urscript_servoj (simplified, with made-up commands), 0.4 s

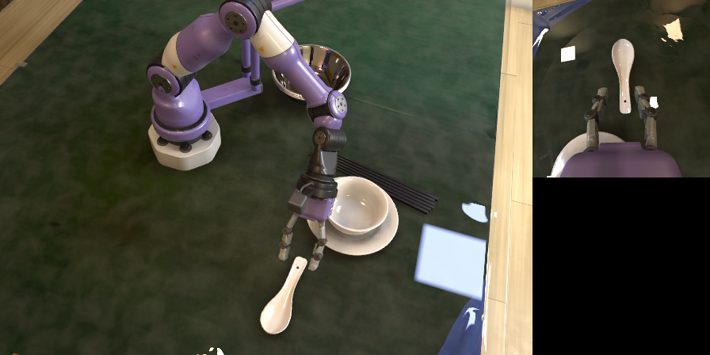R joints -39 36 105 48 24 -116, 375 72 56, 49 -48 -73, -76 -64 -9, 42. Camera 680 -149 797, -52 27 -81, 44 90 1
servoj([-0.6794, 0.6254, 1.8336, 0.8343, 0.4102, -2.0160])
rq_move(125)

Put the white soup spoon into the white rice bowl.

servoj([-0.6695, 0.6471, 1.8369, 0.8195, 0.3893, -1.9995])
